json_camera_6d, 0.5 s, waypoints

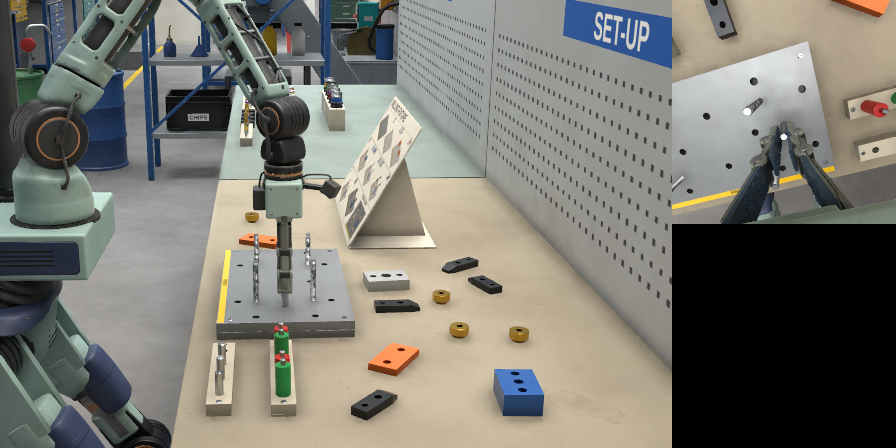R -88 96 1573, -1 96 29, 6 29 -96, 10. Base. Camera 630, 1 -96 -29
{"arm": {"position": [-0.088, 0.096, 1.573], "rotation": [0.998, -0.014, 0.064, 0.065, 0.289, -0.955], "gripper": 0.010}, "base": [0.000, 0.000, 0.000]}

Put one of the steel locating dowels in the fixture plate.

{"arm": {"position": [-0.088, 0.097, 1.573], "rotation": [0.997, -0.011, 0.075, 0.075, 0.295, -0.952], "gripper": 0.000}, "base": [0.000, 0.000, 0.000]}
